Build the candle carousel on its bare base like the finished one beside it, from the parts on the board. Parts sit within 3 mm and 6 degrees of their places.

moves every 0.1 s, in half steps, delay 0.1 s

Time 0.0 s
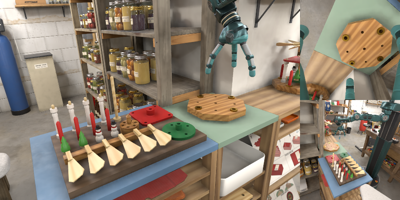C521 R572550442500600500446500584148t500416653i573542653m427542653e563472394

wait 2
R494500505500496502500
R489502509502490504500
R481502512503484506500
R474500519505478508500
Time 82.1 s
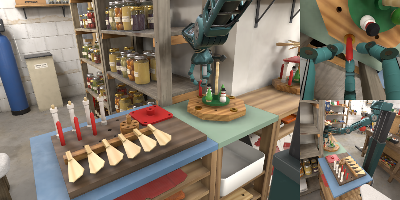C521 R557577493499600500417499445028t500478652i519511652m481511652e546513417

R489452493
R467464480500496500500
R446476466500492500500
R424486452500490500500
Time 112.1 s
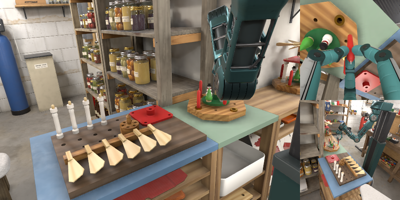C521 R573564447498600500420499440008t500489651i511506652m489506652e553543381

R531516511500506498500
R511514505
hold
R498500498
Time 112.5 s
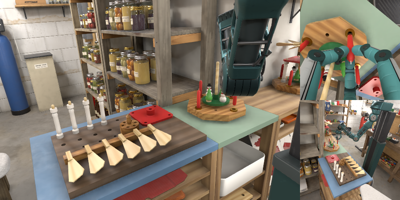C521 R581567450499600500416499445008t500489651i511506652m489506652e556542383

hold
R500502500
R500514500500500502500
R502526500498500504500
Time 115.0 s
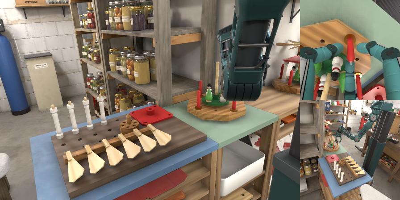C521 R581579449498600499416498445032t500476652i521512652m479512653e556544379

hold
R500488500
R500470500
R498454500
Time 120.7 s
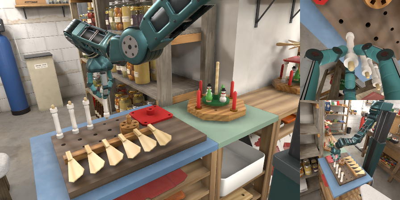C521 R454567442500600500442500418012t500487651i514508651m489507651e496518388

R597478539
R597480539500504500500
R597480539500506498500
R597478539500506498500
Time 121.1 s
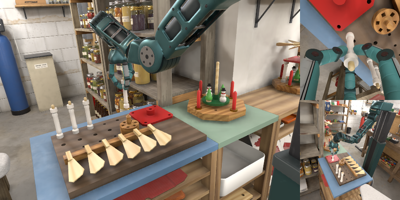C521 R474562450500600500439500421012t500487651i514508651m489507651e507525391

R597478539500506498500
R597480539
R597482539500504498500
R597482539500506498500
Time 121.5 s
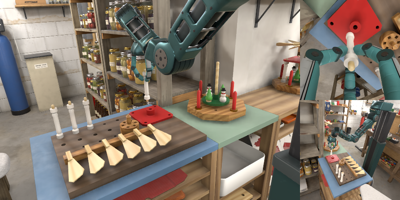C521 R495557459501600500436500423012t500487651i514508651m489507651e517527395

R597480539
R595480540502504500500
R595482540502506500500
R597482539500506498500
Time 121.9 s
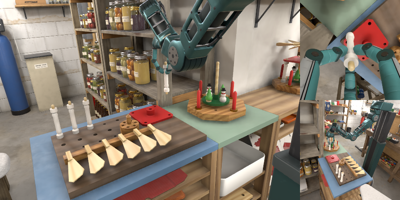C521 R516553468501600500434501425012t500487651i514508651m489507651e527527401

R599480539500506498500
R597482539
R597484539502504500500
R597488541500506500500
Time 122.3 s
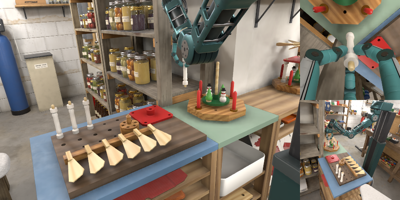C521 R538549476502600500431501428012t500487651i514508651m489507651e536524407

R595494544500506500500
R594506544502506500500
R589524538502508500500
R578544529500508502500
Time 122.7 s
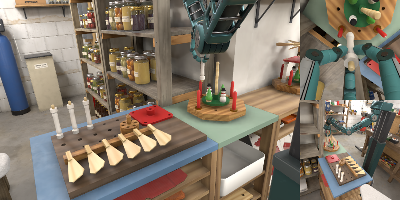C521 R558548486501600500428501431012t500487651i514508651m489507651e547518414

R564562517500506502500
R547564507502506500500
R524554501502504500500i475485483m524487484
R510532501
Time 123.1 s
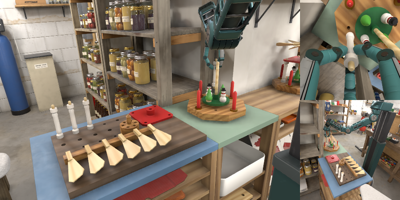C521 R573560490500600499424499435012t500487651i514508651m489507651e554516415

R502514500
hold
hold
hold
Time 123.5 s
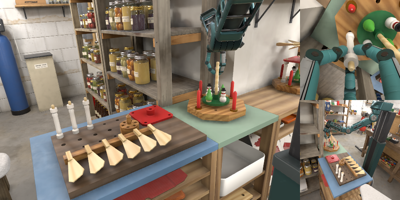C521 R574565490500600500424500435012t500487651i514508651m489507651e555517414

R498512500
R496524502498500500500
R496528502
R498524502
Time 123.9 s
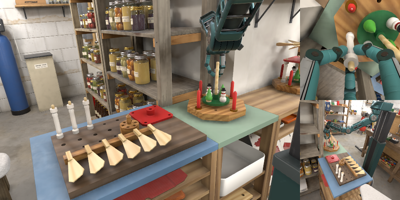C521 R574568491500600499424499435012t500487651i514508651m489507651e555517414

R500522500
R500518500
R500510500
R500504500
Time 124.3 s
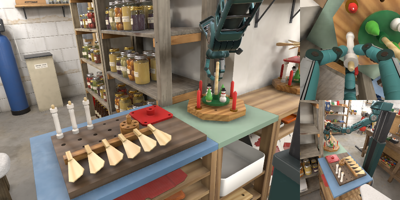C521 R574572491500600499424499435012t500487651i514508651m489507652e555517414

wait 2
Rt500510495i487492493m513493493
Rt500499500i499500500m501500500
Ri501500500m499500500
Rt500499500i501501500m499501500
Rt500499499i501501499m499501499
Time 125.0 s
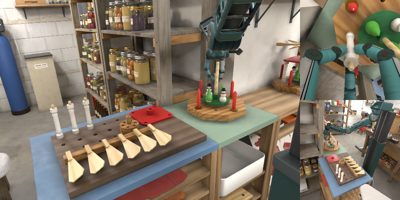C521 R574572491500600499424499435016t500485652i515509652m487508652e555517414

Rt500498499i502501499m498501499
Rt500491500i507504500m492505500
Rt500491501
Ri504503501
hold
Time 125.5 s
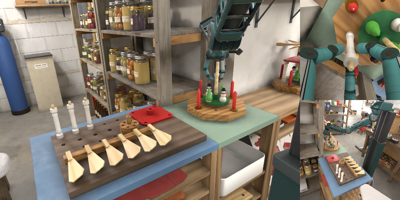C521 R574572491500600499424499435029t500477651i520512652m481511652e555517414

R500488500
R500470500
R500452500
R500442500
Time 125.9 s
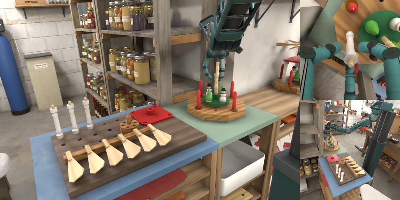C521 R574570491500600499424499435034t500475652i522513652m478513652e555517414

R490444501498496500500
R474454503498490500500
R446468504498482500500
R417478499498474500500
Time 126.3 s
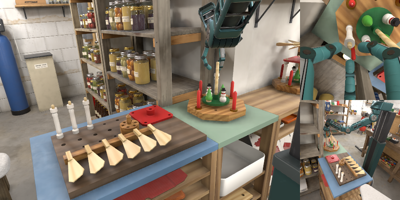C521 R571558491500600499426499433034t500475652i522513652m478513652e554515416

R398486487500468500500
R394494470500466500500
R396500455500468500500
R402502449500468500500
